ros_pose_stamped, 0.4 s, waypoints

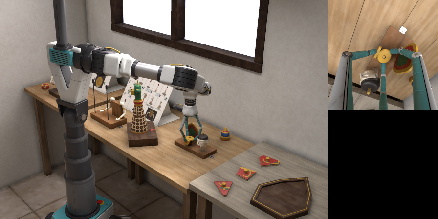R 383 -464 66, 0 0 -100, 97 -26 0, 45, tips 0 -28 199, 25 15 199, -25 15 199. Base. Camera -1298 -1364 1104, 77 48 -42, 53 -85 0
pose: {position: {x: 0.3831, y: -0.4644, z: 0.0660}, orientation: {x: 0.794, y: 0.608, z: 0.001, w: 0.002}}
gripper: {position: 0.0451}
thumb: {thumb_x: 0.0000, thumb_y: -0.0282, thumb_z: 0.1988}
index: {index_x: 0.0253, index_y: 0.0148, index_z: 0.1993}
middle: {middle_x: -0.0253, middle_y: 0.0150, middle_z: 0.1992}
base: {forward: 0.0000, left: 0.0000, turn_left: 0.000}

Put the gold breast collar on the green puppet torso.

pose: {position: {x: 0.3833, y: -0.4594, z: 0.1527}, orientation: {x: 0.809, y: 0.587, z: 0.001, w: 0.001}}
gripper: {position: 0.0307}
thumb: {thumb_x: 0.0000, thumb_y: -0.0124, thumb_z: 0.1949}
index: {index_x: 0.0043, index_y: 0.0022, index_z: 0.1928}
middle: {middle_x: -0.0042, middle_y: 0.0023, middle_z: 0.1927}
base: {forward: 0.0000, left: -0.0001, turn_left: 0.000}
